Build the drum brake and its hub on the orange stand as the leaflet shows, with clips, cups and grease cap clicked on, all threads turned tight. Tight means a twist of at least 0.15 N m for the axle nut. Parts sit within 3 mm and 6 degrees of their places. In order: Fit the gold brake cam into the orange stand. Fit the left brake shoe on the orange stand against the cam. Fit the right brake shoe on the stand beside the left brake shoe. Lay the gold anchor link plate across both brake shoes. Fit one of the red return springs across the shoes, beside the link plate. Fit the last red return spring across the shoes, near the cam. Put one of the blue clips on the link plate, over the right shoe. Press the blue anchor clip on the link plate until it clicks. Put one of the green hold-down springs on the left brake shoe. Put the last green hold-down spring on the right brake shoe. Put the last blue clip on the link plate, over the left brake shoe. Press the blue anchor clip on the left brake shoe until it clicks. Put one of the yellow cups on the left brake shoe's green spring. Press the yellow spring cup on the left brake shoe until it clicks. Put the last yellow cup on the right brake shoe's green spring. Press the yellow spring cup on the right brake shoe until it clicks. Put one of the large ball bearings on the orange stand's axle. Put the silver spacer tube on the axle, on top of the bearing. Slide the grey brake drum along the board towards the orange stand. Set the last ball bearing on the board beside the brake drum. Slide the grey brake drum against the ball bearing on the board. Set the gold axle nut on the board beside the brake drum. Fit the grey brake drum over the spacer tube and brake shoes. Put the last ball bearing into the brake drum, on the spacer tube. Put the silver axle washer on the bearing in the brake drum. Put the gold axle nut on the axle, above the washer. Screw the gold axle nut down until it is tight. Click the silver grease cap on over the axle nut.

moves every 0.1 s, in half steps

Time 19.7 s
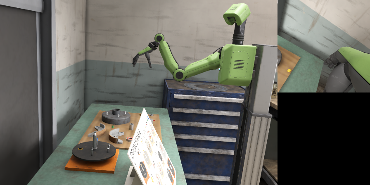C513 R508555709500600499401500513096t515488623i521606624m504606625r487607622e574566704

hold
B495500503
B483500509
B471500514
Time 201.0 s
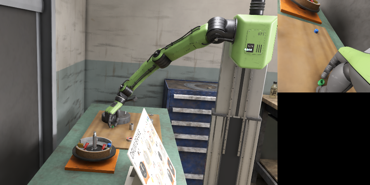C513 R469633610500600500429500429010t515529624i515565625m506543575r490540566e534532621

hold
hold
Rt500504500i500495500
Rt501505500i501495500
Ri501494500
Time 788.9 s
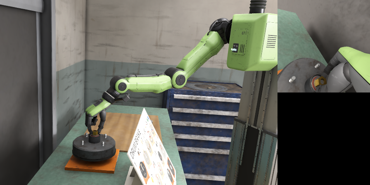C513 R459603513497600505413500451009t515530625i516564626m507543574r490540566e546549558

R499500498500500500500t503524490i504478490m500500497r500500497
Rt504533485i506469485
R500498500492514497500t505534484i506469484m500500497r500500497
R499498503477536490500t504536483i506467483m500500497r500500497
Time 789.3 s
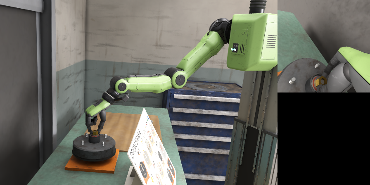C513 R459604513500600501409500458006t514532624i515562625m507544570r490540562e546549558

R498498505465554488500m500500497
R499500509460558490500t508536483m500500497r500500497
R500500511455558494500m500500497
R503502512448560499500t513535483i506467483m500500497r500501497
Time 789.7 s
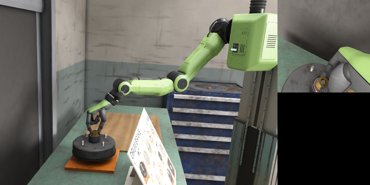C513 R459604513501596473400500494005t507533623i517562625m507544567r490540559e549554561

R503502512456546502500
R502502510479522502500t518534484m500500497
R498502507494506500500m500501498r500501499
Rt520532485
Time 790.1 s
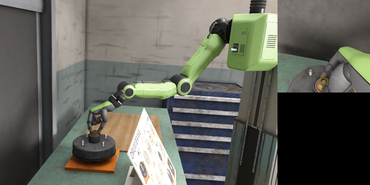C513 R460604513493589455401500515003t504535622i517563625m507544563r490542556e554558565

hold
Rt512517495i502482493
Rt499500500i500499500
Rt500498500i500501500
Rt500498500i499503500
Rt501497500i500503500
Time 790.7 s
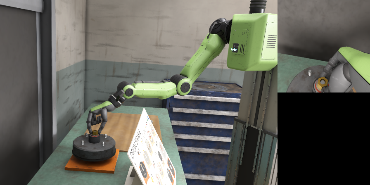C513 R459604514493589455401500516008t503532622i517565626m507545563r490542556e554558565

Rt503492501i499506500m500499503r500499503
R502500499t507492502i499505500m500500506r500499505
Rt508494502i498502500m500500506r500499505
Rt507498501m499500506r500499506
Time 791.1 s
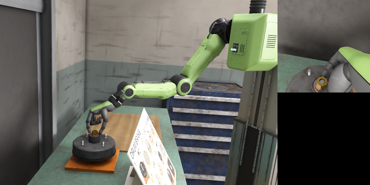C513 R459604514493589455401500516017t509525624i516571626m507544568r490541560e554558565

Rm499499505
R500494500r500500503
R500482500t502500500m500500502
R500472500t501500500r500500501
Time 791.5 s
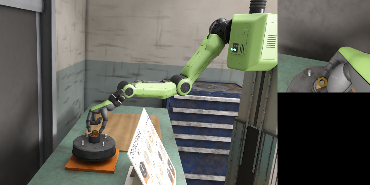C513 R459602514493589455401500516018t514524624i515571626m506543573r490540565e554558565

R500470500
R500478500
R498490501500500500500
hold
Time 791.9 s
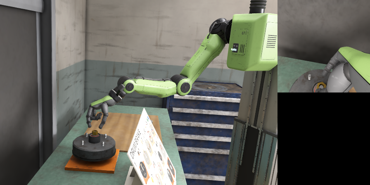C513 R459597514493589455401500516018t515524624i515570626m506543574r490540566e554558565

R500498500
hold
hold
Rt500499500i500501500m500500501
Rt500491502i501510502m500501510
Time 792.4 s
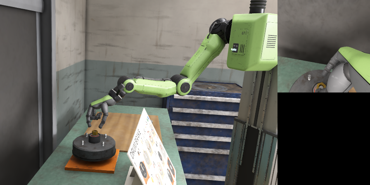C513 R459597514493589455401500516018t515524624i515571626m506543574r490540566e554558565

Rt500479502i503522501m499515535
Rt500471499i504525499m499537546
Rt501474496i506521497m500557536
Rt501484497i506514498m501542516
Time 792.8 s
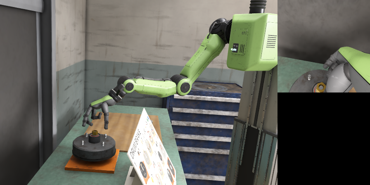C513 R459597514493589455401500516078t515495625i520598626m505579623r490540566e554558565

Rm501524502
Ri502503499m501511499
Ri500501500
hold
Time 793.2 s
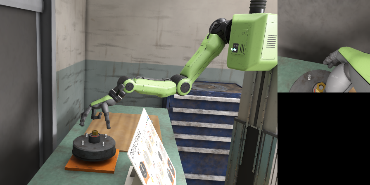C513 R459597514493589455401500516096t515488623i524606624m506605625r490540566e554558565

R502500521501504497500t500508501i500487501m500489500
R505502556502512495500t500511501i500488501m500487500
R509510587504518494500t499514501i500488500m500487500
R514520606506520493500t499505501i500499500m500498500
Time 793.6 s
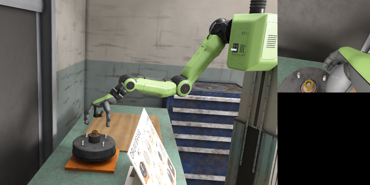C513 R460598525492590458403502524079t515499624i524593625m506593625r490540566e555561572

R518530616509522494500t500517501i500492501m500492500r500501498
R520532615509522494500t500503500i500496500m500496500r500501500
R524530615509522494500t500499499r500500501
R528526616511520496500t500499499m500497500
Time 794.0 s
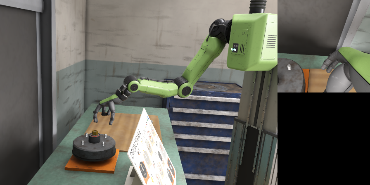C513 R464604547489593464407504538065t515508625i524587626m506588625r490541565e561565588

R533522616511520496500t501515499i499494500m500491499r500500498
R535518615512520497500t500502500i500498500m500499500r500500499
R537514615512520497500t500496500i500502500m500504501r500500501
R541508615513520499500r500500501
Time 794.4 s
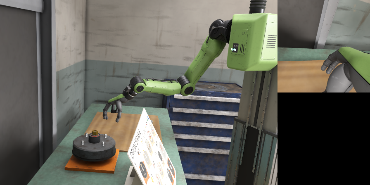C513 R472609576487596475416502553060t515510625i523585626m506585625r490540565e568566606

R545502613515518500500t500496500
R548496610515516500500
R550490609515516500500
R553482608518514502500
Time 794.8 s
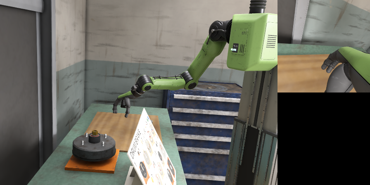C513 R482609601483598487423495564067t515506625i523588626m506588626r490541566e576560626

R557474602519512503500
R563468595520510503500
R574466585522502502500
R584466570522492500500
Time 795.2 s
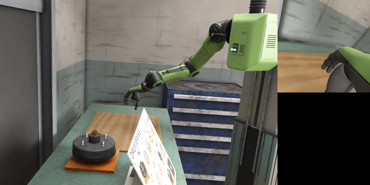C513 R496602622480598503427483567067t515506625i523588626m506588626r490541566e583543648

R589484546519480493500
R591520518510466481500
R581554503502456473500
R560580500495450472500
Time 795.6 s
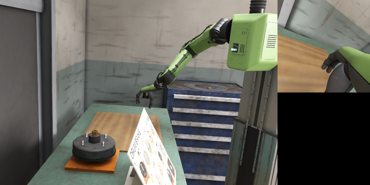C513 R513603629487599508415485550067t515506625i523588626m506588626r490541566e582519662

R543586505491454478500
R529574508490462487500
R515550505493474494500
R504522500497488499500
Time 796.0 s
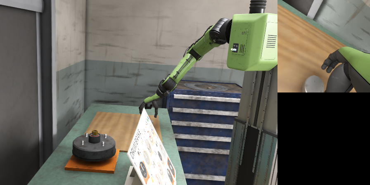C513 R522620629500600500402500520067t515506625i523588626m506588626r490541566e590524661

hold
hold
R501500502500500500500
hold
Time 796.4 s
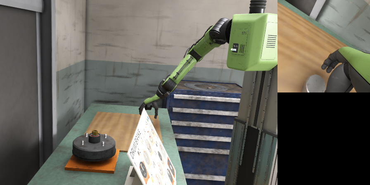C513 R522621629500600500402500518067t515506625i523588626m506588626r490541566e590525661

hold
hold
R499510498500486500500
R499520498500472500500
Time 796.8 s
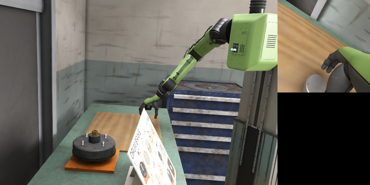C513 R522621629500600500401500514067t515506625i523588626m506588626r490541566e590525661

R502520499
R504516499498498501500
R504512494498514501500
R502508495500526500500
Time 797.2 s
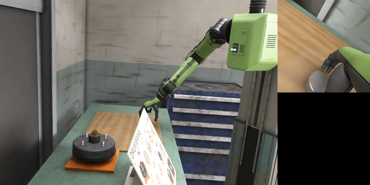C513 R522625629500600499401500511067t515506625i523588626m506588626r490541566e594530659

R499504498500530500500
R496502500500530500500
R497502499502532499500
R499502498502530499500
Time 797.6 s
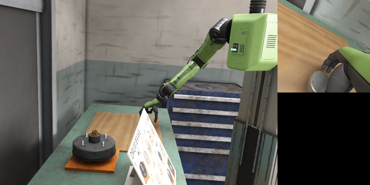C513 R522626629499600500405500530067t515506625i523588626m506588626r490541566e596536656

R499502498500528500500
R497504499500528500500
R496506501500528500500
R495506504500524500500
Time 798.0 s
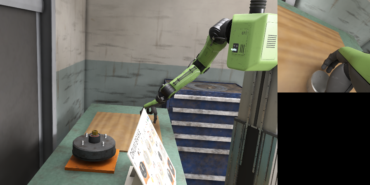C513 R522627629500600500414500551067t515506625i523588626m506588626r490541566e598542652

R497504503500506500500
R498506501500490500500
R501506502502482499500
R501506502500480500500
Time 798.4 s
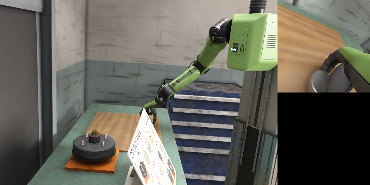C513 R521628629500600500414500550067t515506625i523588626m506588626r490541566e598543651

R500506500500482500500
R499506498500484500500
R500508500500486500500
R500508500500488500500
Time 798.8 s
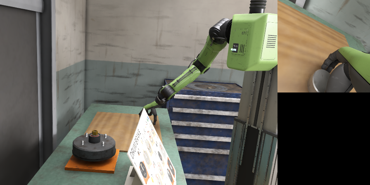C513 R521630629500600500408500539067t515506625i523588626m506588626r490541566e598542652

hold
hold
hold
Rt500507500i500492500m500492500
Rt500503500i500499500m500498499
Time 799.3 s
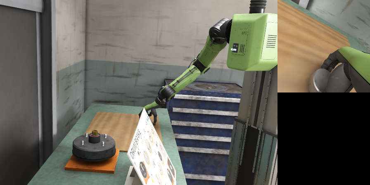C513 R521631629500600500407500537066t515506625i523588626m506588626r490541566e598542652

Rt501515499i500493500m500492499r500500498
Rt500503500m500495500r500499500
Rt500498500i500496500r500500501
Rt500506499m500497499r500500501
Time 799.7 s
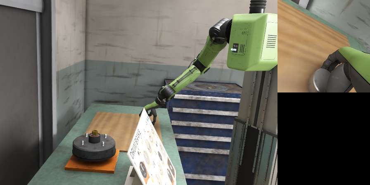C513 R521631629500600500407500537053t515512625i524581626m506580626r490540566e598542652

Rt501523496i499491499m500492498r500501498
Rt502535491i499485497m500487496r500500497
Rt502530493i499486498r500500497
Rt502524495i499488498m500488497r500500497
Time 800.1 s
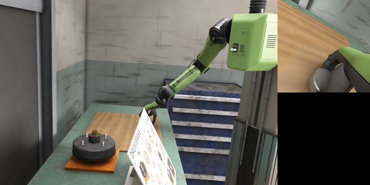C513 R521631629500600500407500537049t515517624i524580625m506581625r490541563e598542652

Rt502520496i499491499m500490498r500500497
Rt501516498i499493500m500493499r500500497
Rt501512498i499495499m500495499r500500497
R500488500t501509499i499497499m500496499r500501497
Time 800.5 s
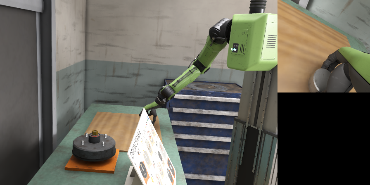C513 R521631629500600500407500537050t515516624i524580626m506581625r490541560e598542652

R497470499503504501500t501508499m500496499
R487440494506514504500i500495500r500501498
R474410489514530507500t500512498i500494500m500494499r500501499
R465392482519542510500t500514498i500493500m500493499
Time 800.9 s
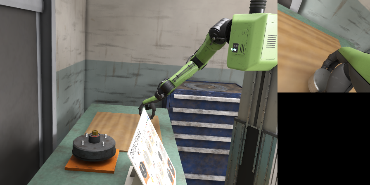C513 R518618628497600505412495547050t516516624i524581625m506581625r490542556e593536656

R457384478520546512500r500501499
R446402467516538507500t501516497i499491499m500491498
R429436446507524495500t501516498
R419468426496508484500
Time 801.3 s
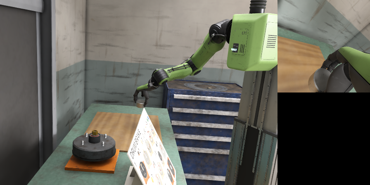C513 R506598621497599517428486568050t516516624i524580625m507581625r490543556e583547645

R418496412490488480500
R421514402486474482500t501515498i499493499m500492499
R427518398485468484500
R432514393485464489500t501514498m500493499
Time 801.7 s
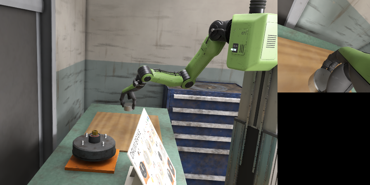C513 R490600600510599508418503557050t516516624i524580625m507581625r490543556e569561620

R437510389486462493500t501513498
R440504386488462496500
R443496383488460498500i499494500
R449490381489460500500
